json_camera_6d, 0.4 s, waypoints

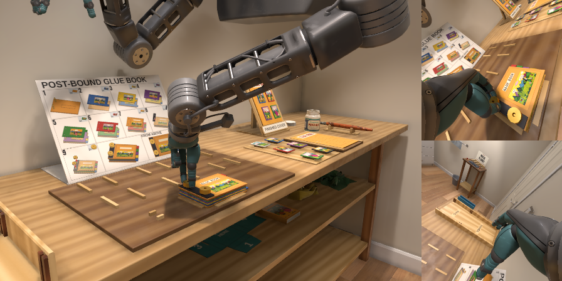R -330 -300 781, 0 97 24, -69 17 -71, 96, tips 15 -12 123, 21 106 124, 4 106 125, -13 107 122. L -52 92 785, -1 97 25, 18 25 -95, 16, tips 22 -32 124, 23 -64 125, 6 -62 125, -10 -43 55. Base. Camera 333, 0 -97 -24
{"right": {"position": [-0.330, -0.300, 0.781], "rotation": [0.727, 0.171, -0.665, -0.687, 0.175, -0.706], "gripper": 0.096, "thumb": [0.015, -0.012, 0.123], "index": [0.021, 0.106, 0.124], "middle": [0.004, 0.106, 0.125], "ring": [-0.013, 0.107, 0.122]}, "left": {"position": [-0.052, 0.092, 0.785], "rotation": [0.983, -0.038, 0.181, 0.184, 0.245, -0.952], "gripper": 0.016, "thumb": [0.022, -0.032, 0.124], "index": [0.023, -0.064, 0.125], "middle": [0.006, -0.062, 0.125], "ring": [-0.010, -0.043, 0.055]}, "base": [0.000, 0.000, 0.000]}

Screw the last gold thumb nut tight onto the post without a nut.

{"right": {"position": [-0.330, -0.300, 0.781], "rotation": [0.727, 0.170, -0.665, -0.686, 0.175, -0.706], "gripper": 0.096, "thumb": [0.015, -0.012, 0.123], "index": [0.021, 0.106, 0.124], "middle": [0.004, 0.106, 0.125], "ring": [-0.013, 0.107, 0.122]}, "left": {"position": [-0.051, 0.092, 0.785], "rotation": [0.994, 0.035, -0.106, -0.111, 0.247, -0.963], "gripper": 0.001, "thumb": [0.010, -0.053, 0.115], "index": [0.022, -0.052, 0.121], "middle": [0.006, -0.052, 0.121], "ring": [-0.010, -0.042, 0.056]}, "base": [0.000, 0.000, 0.000]}
